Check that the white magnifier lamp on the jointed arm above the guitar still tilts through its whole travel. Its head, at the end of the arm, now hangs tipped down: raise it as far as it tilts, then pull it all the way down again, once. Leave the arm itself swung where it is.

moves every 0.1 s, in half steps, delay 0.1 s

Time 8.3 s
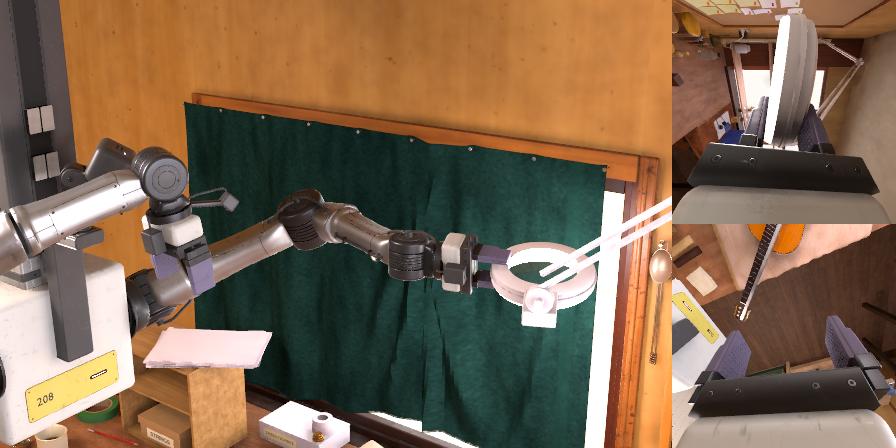C518 R437638587514599507566496425094e359619555 L573650624593501463496401486037e482651707

L498562490461502511500e513532501
L498560486462502513500e507516491
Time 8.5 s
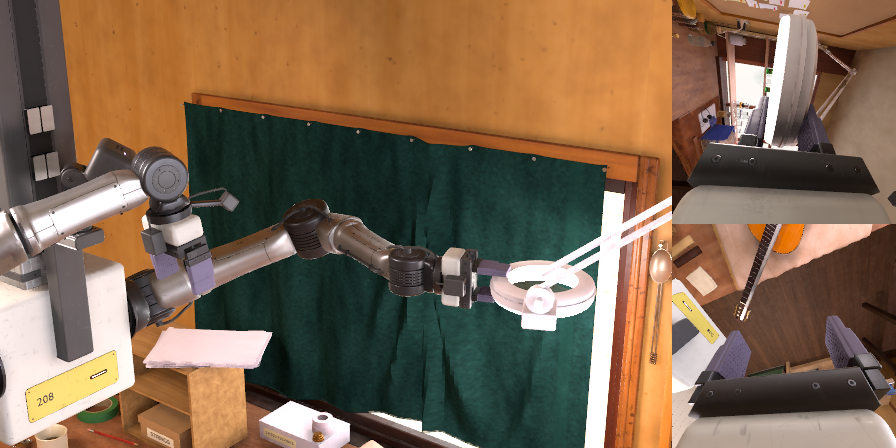C518 R437638587514599507566496425094e359619555 L572657624593499463499400501037e484657709

L497558482464500512500e507514484
L495556478462500513500e507516480
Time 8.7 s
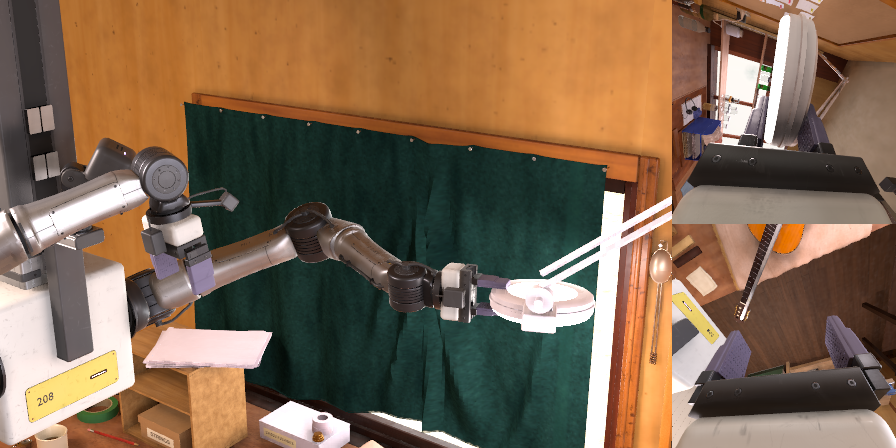C518 R437638588514599507566496425094e359619555 L572663622593497463503401515037e485659708

L494554474463500510500e507512474
L493548473465500510500e506512472
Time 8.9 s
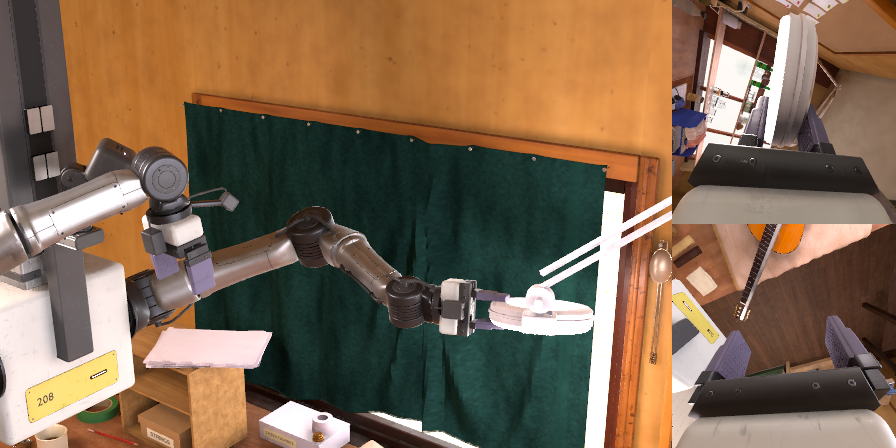C518 R437638587514599507566496425094e359619555 L571668619593495463507405529037e485661706

L494542474470500510500e506512472
L495540478475500508500e504508473
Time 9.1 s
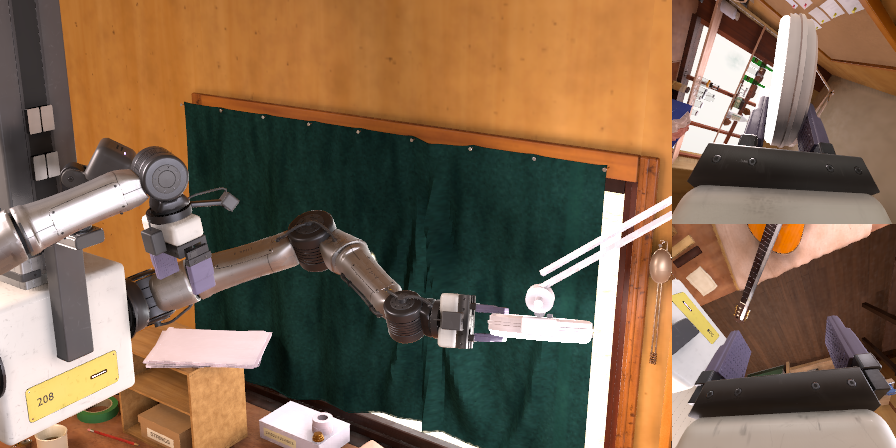C518 R437637588514599507566496425094e359619555 L571673617593493464510409541037e486662703

L496536484481500507500e502504478
L499526492491500504500e501504487
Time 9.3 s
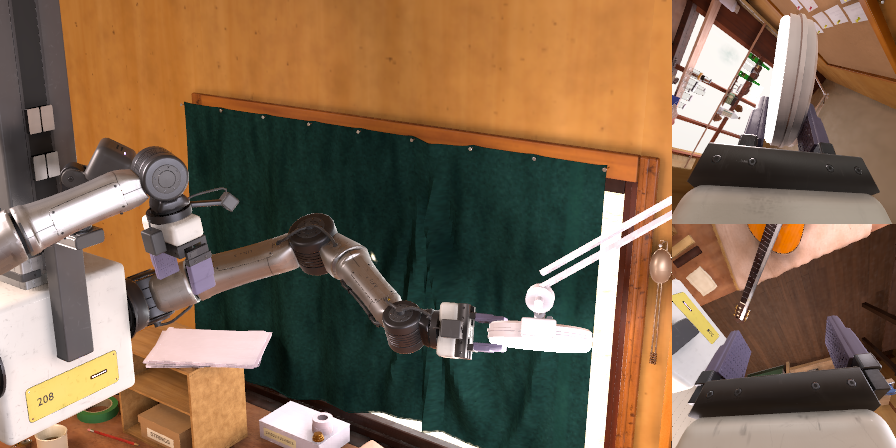C518 R437637587514599507566496425094e359619555 L570676614593492464512413548037e487663700

Le503510492
hold
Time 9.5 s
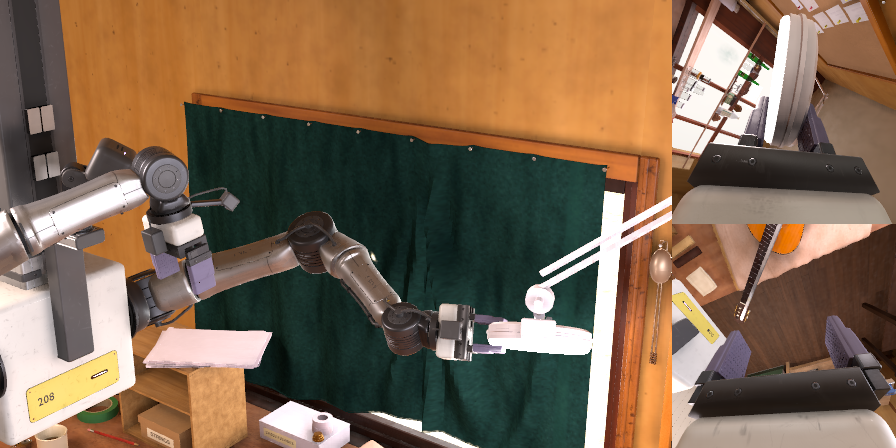C518 R437637588514599507566496425094e359619555 L570676614593492464512413548037e486661699

hold
L502526499493500503540
L502524499493500503540
L502522499495500504540
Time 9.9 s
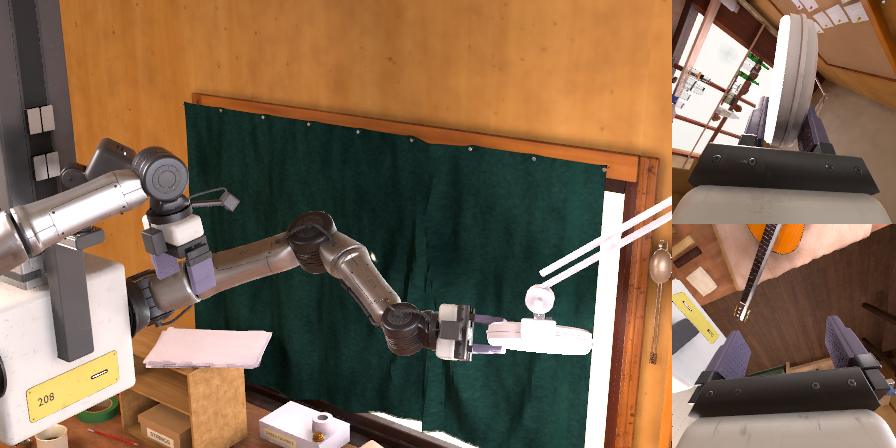C518 R437637587514599507566496425094e359619555 L570676614593492464511413548037e486661699

L502518499497500503540
L502514499497502503540
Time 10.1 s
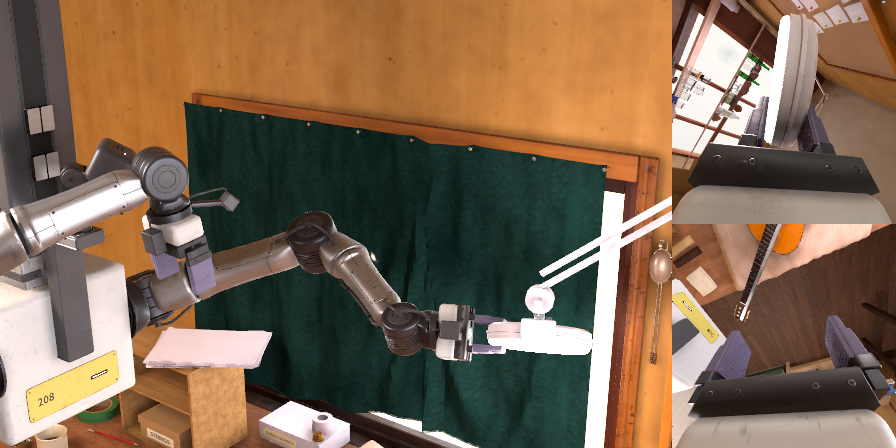C518 R437637587514599507566496425094e359619555 L570676614593493464512413548039e486661699

L498502501496500501540
L488494507498500501540
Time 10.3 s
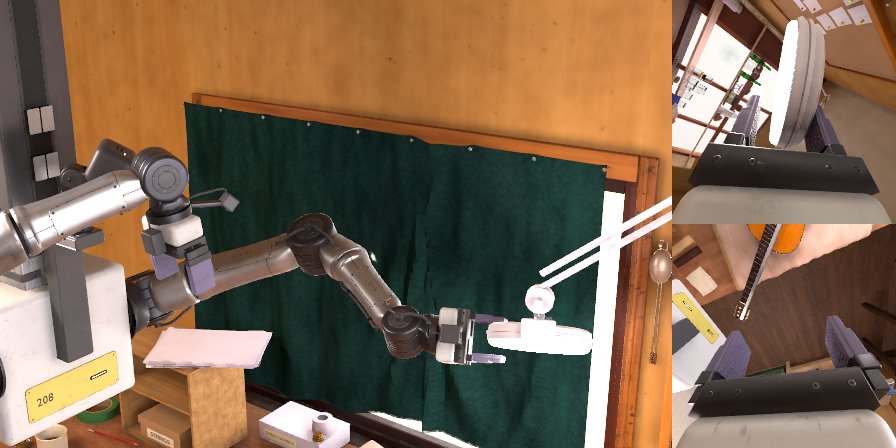C518 R437638587514599507566496425094e359620555 L570677613593493464513413548059e486662698

L470496512500500500500
L443500525502500499500
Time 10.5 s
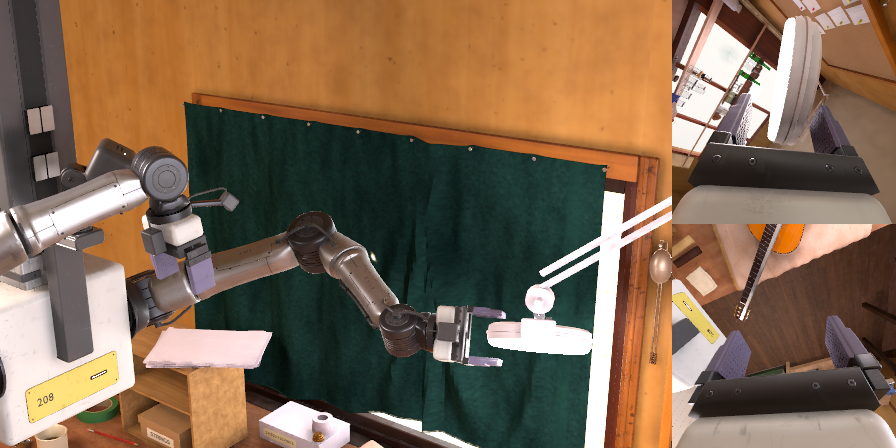C518 R437637587514599507566496425094e359620555 L568677614593493464513414549077e486661699

L418502531
L405502538502500499500
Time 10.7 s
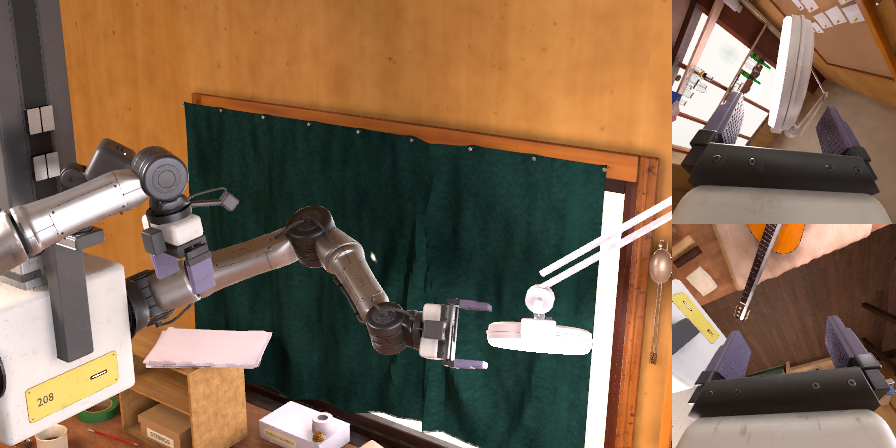C518 R437637587514599507566496425094e359619555 L560677617593493464512413548094e485660704

L405504536e484478556
L418504531e482472540
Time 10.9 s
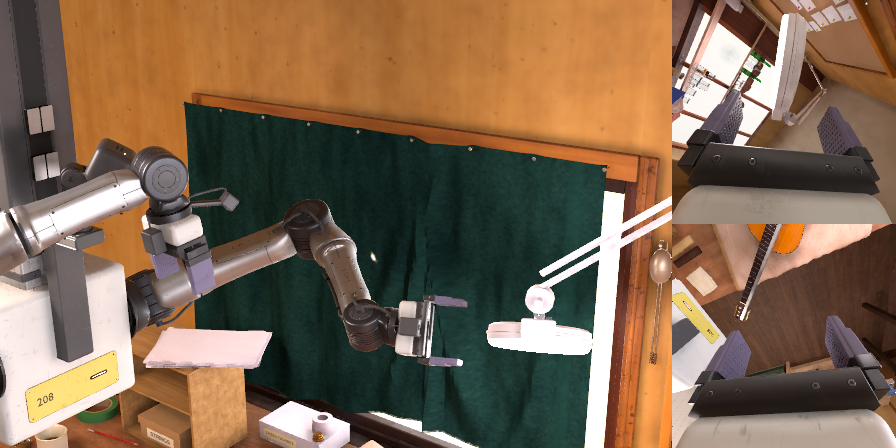C518 R437637587514599507566496425094e359619555 L550677622593493464512413548094e484658712

L437504525e485480528
L467504513e493494516
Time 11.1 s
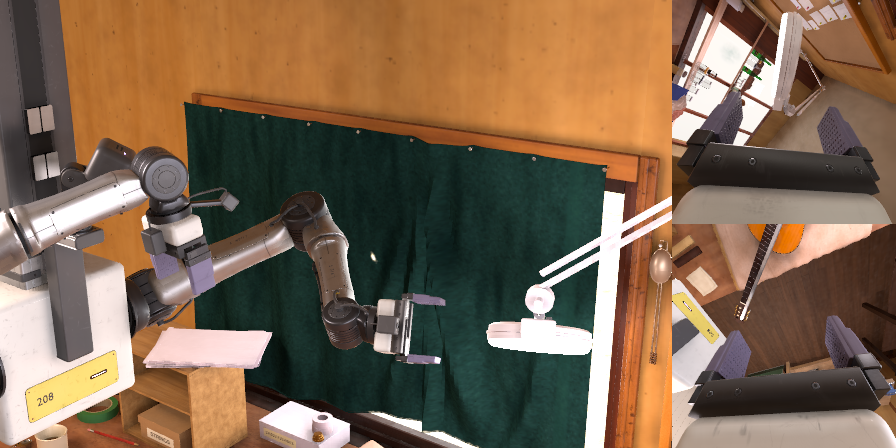C518 R437638587514599507566496425094e359619555 L541678625593493464512413548094e482655716

hold
L500500500
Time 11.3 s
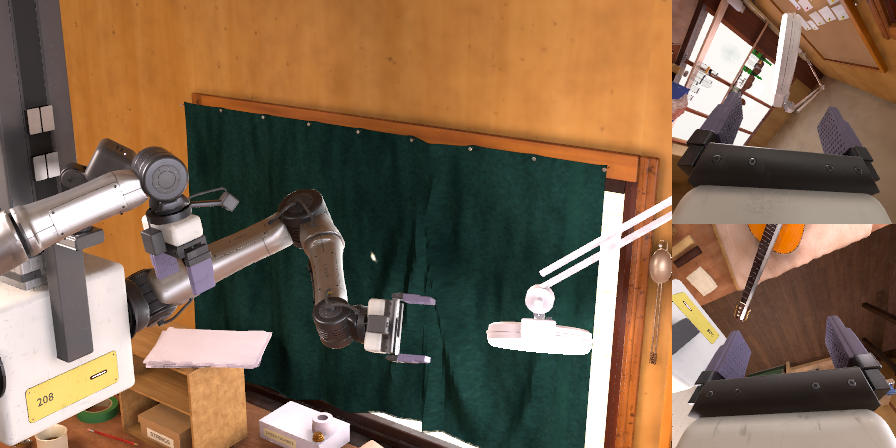C518 R437637587514599507566496425094e359620555 L539678626593493464512413548094e481655718

L500500500
hold
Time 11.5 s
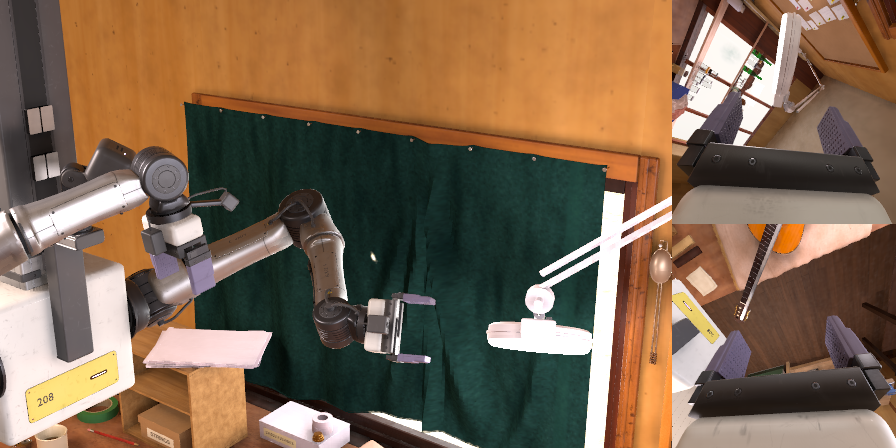C518 R437637587514599507566496425094e359619555 L539678626593493464512413548094e481655718

hold
hold
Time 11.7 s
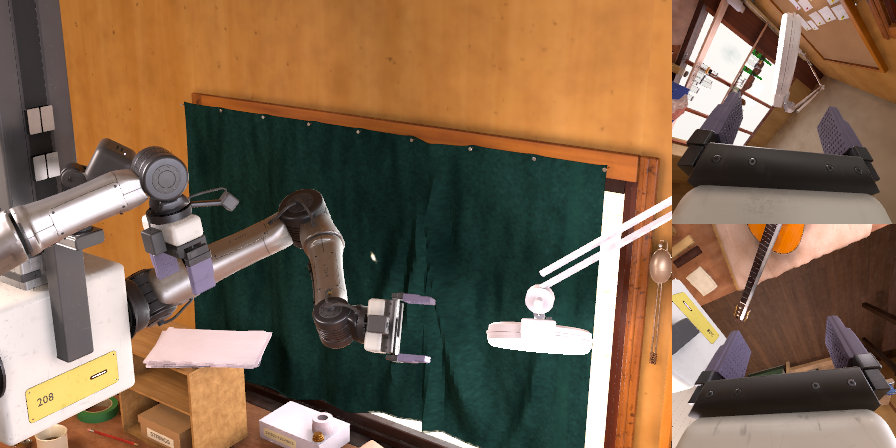C518 R437637587514599507566496425094e359619555 L539678626593493464512413548094e481655718

hold
hold
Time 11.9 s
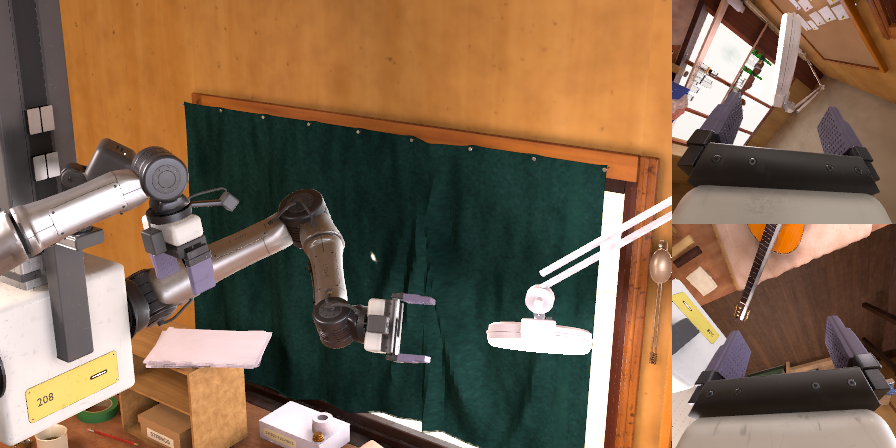C518 R437637587514599507566496425094e359619555 L539678626593493464512413548094e481655718

hold
hold
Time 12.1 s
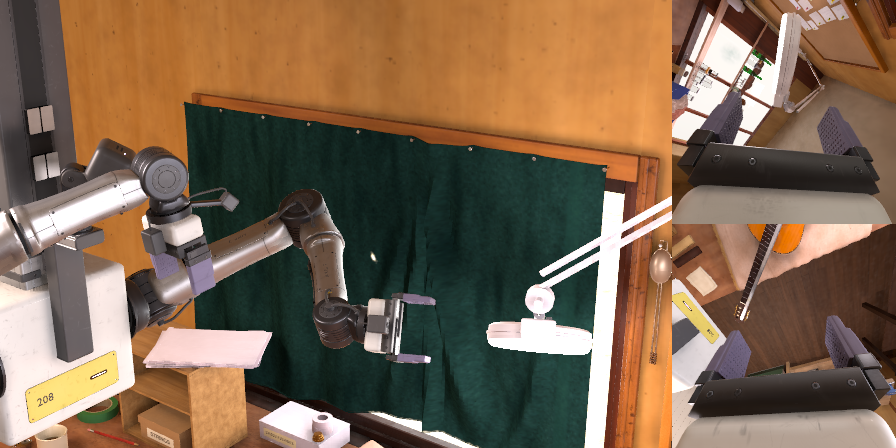C518 R437637587514599507566496425094e359619555 L539678626593493464512413548094e481655718

done
